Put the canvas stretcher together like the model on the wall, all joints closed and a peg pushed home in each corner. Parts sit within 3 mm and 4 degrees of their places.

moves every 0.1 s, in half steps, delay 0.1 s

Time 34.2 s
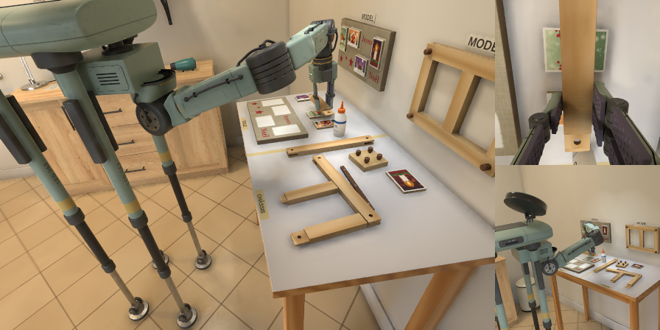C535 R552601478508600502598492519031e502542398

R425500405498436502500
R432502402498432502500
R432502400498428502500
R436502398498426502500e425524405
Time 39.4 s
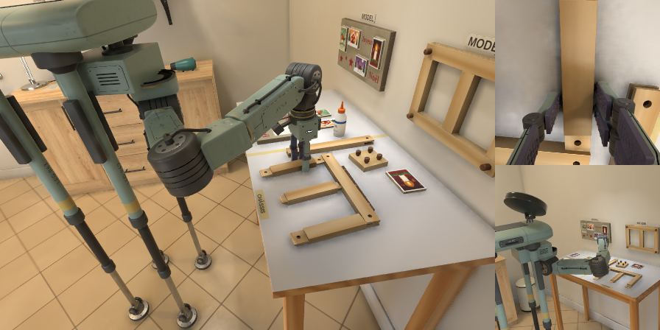C535 R525613410501600500476500597039e459565349

hold
hold
hold
hold
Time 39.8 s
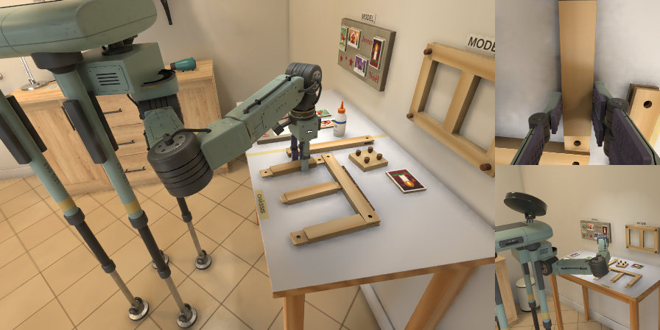C535 R525613410501600500476500597031e459565349

hold
hold
hold
R500500502500504500500
R499500504500508502500
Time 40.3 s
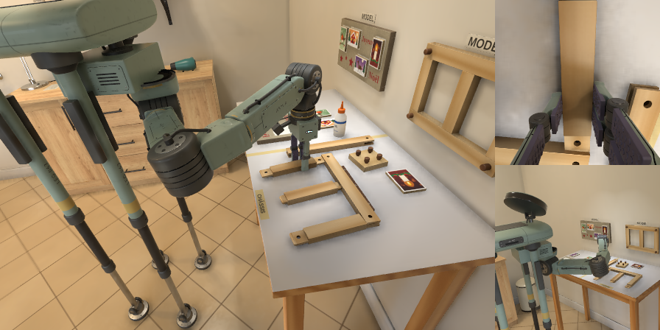C535 R525613410501600500477500597031e459565349

R499500508500512502500
R499502508500514500500
R503502508500510500500
R509502505500506500500
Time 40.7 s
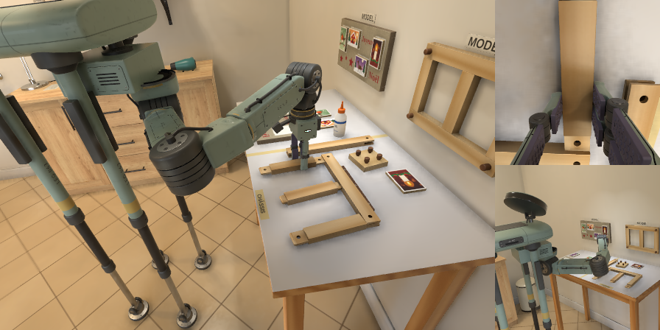C535 R525613412500600500486500599031e460564350

R515502504
R517502504
R520502501
R520502501
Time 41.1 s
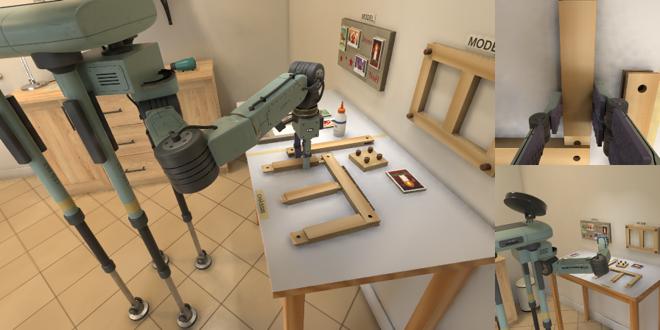C535 R528613413500600500487500599031e463564351

R516502502
R512502502
hold
hold
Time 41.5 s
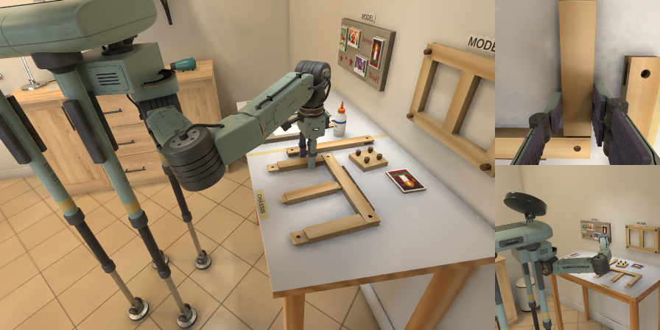C535 R531613413501600500487500599031e465564352

hold
R500502500500500500511
hold
hold
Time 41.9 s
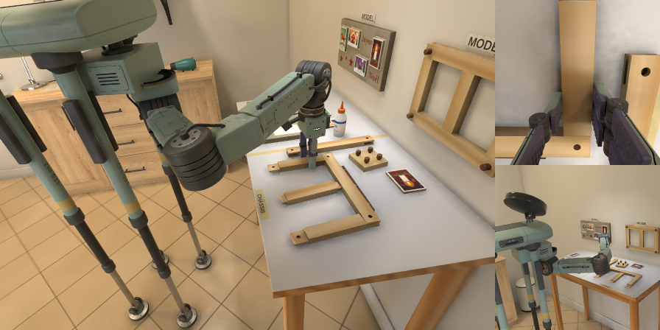C535 R531613413501600500487500599035e465564352

hold
hold
hold
R500492500
R500482500
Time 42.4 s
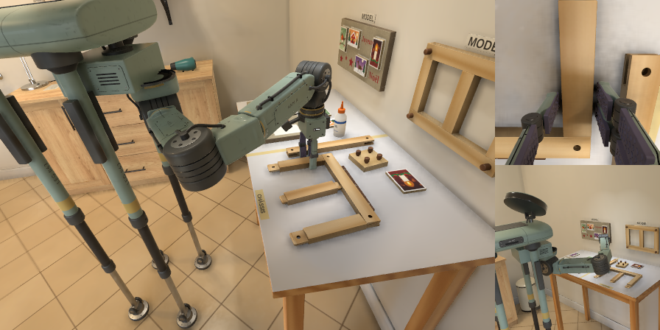C535 R531613413500600500487500599042e465564352

R501470496e498478502
R502462486500498500500
R499462466500496500500
R500470443500494500508e466476488
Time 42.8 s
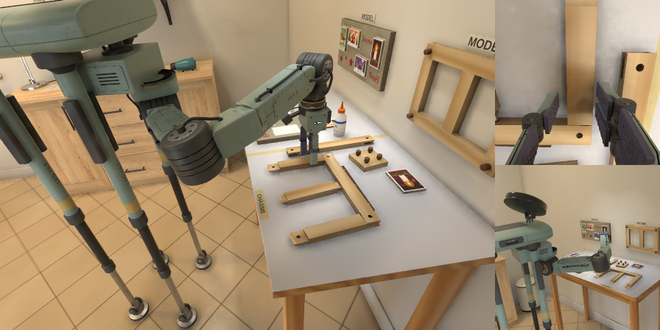C535 R531606411501600500486500599042e463560352

R501480419500494500500e455482484
R501490403500492500500e453496482
R503502403500492500500
R502510413500492500500
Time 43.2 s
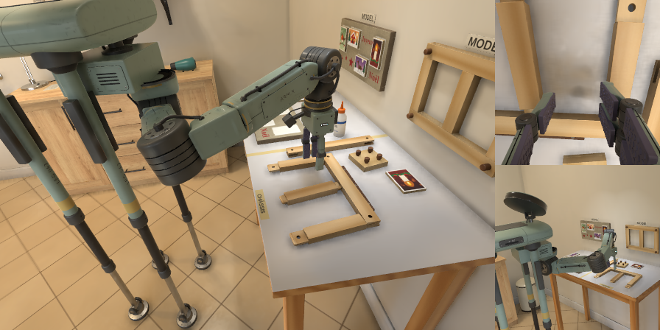C535 R531602393500600500481500598050e453559348

R500518437498494500500
R501520462498496500500
R502518482
R501514494
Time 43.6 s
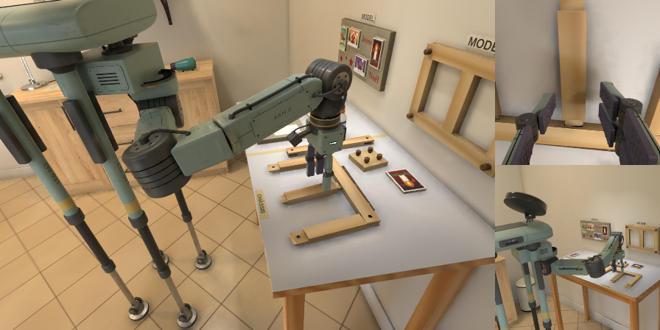C535 R531606381500600500477500597050e449563346

R500508500
hold
hold
hold
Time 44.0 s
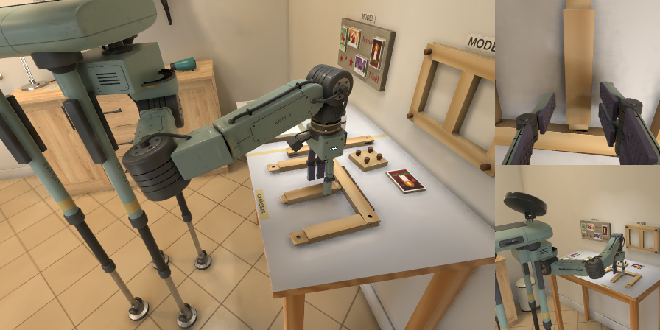C535 R531607380500600500477500597050e449563346

R500510502e500500500
R500522502e500502500
R500526502
R500522502
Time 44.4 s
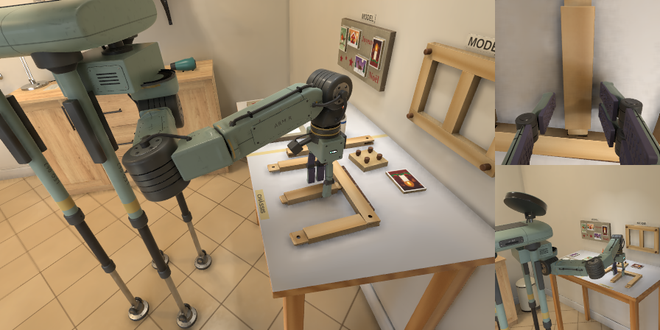C535 R532611381500600500477500597050e449564346

R500514500
hold
hold
R500498500500500500460
R500500500500498500460
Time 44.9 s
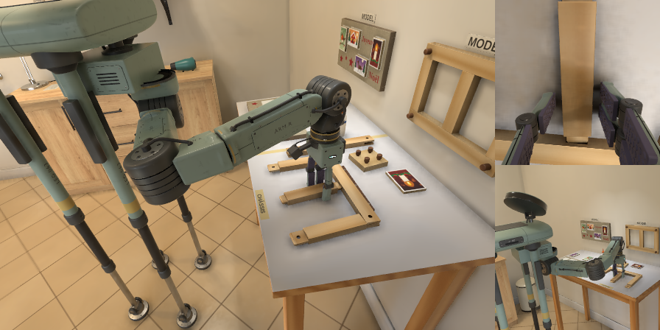C535 R532613381500600500477500597050e449565346

R500500500500500500460
R500500500500500500460
R500500500500500500461
hold
